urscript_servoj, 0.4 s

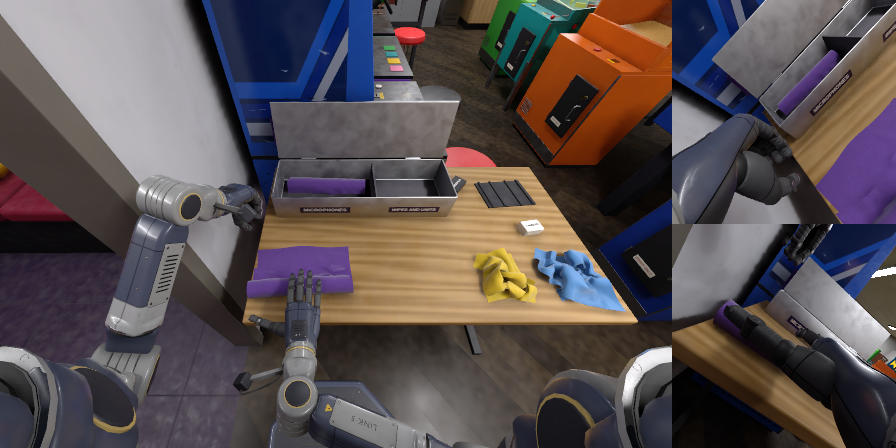R joints 14 -8 -85 89 -72 -69 82, 328 94 9, 47 3 -88, 88 6 47, 76, tips 114 54 57, 26 140 101, 5 150 106, -17 145 98, -40 123 85. L joints 52 36 -55 112 32 -87 7, 497 207 172, 7 -2 -100, -97 25 -7, 22, tips 15 -28 125, 21 -66 126, 4 -66 126, -13 -66 121, -28 -68 110. Torso joints 605. Base. Head 0 52. Camera 107 1 660, 61 0 -79, 0 -100 0
servoj([0.2419, -0.1477, -1.4805, 1.5498, -1.2641, -1.1991, 1.4259]) # right
rq_move(52) # right
set_thumb([0.114, 0.054, 0.057]) # right
set_index([0.026, 0.140, 0.101]) # right
set_middle([0.005, 0.150, 0.106]) # right
set_ring([-0.017, 0.145, 0.098]) # right
set_little([-0.040, 0.123, 0.085]) # right
servoj([0.9035, 0.6271, -0.9653, 1.9504, 0.5546, -1.5174, 0.1167]) # left
rq_move(195) # left
set_thumb([0.015, -0.028, 0.125]) # left
set_index([0.021, -0.066, 0.126]) # left
set_middle([0.004, -0.066, 0.126]) # left
set_ring([-0.013, -0.066, 0.121]) # left
set_little([-0.028, -0.068, 0.110]) # left
set_torso([0.605])
set_base([0.000, 0.000, 0.0000])
set_head([0.0013, 0.9079])

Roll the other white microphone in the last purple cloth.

servoj([0.2480, -0.1449, -1.4882, 1.5322, -1.2676, -1.1959, 1.4434]) # right
rq_move(0) # right
set_thumb([0.123, 0.021, 0.042]) # right
set_middle([0.005, 0.150, 0.105]) # right
set_ring([-0.017, 0.145, 0.097]) # right
set_little([-0.040, 0.122, 0.086]) # right
set_thumb([0.015, -0.027, 0.125]) # left
set_index([0.021, -0.066, 0.125]) # left
set_middle([0.004, -0.066, 0.125]) # left
set_ring([-0.013, -0.065, 0.122]) # left
set_base([0.000, 0.000, -0.0001])
